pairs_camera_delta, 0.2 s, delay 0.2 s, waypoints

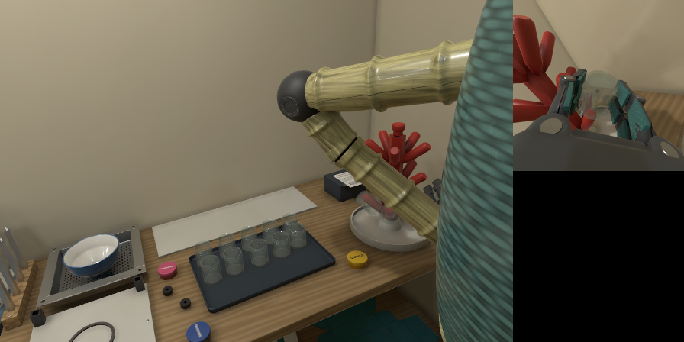R 518 66 940, 29 -42 86, 74 67 7, 51. Camera 673, -9 -90 -42

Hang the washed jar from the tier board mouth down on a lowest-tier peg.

position x=-1 y=+0 z=+3 rotation rx=-0.8 ry=-0.8 rz=-2.5 grip=-10
